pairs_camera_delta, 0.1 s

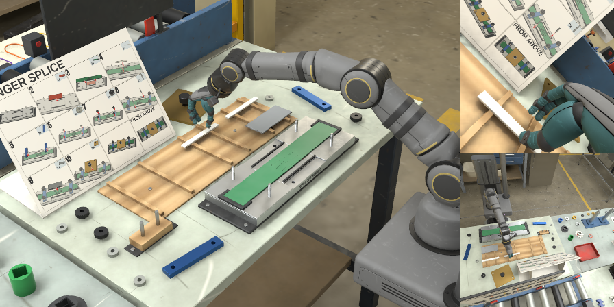R -71 -81 1678, 2 81 58, -77 -36 53, 26, tips 13 20 105, 20 58 106, 5 58 105. Base. Camera 953, -2 -81 -58

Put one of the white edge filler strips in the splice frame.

position x=+1 y=+1 z=+1 rotation rx=+0.1 ry=+0.0 rz=+0.1 grip=-1 thumb thumb_x=+0 thumb_y=+0 thumb_z=+0 index index_x=+0 index_y=+0 index_z=+0 middle middle_x=+0 middle_y=+0 middle_z=+0 | base forward=+0 left=+0 turn_left=+0.0
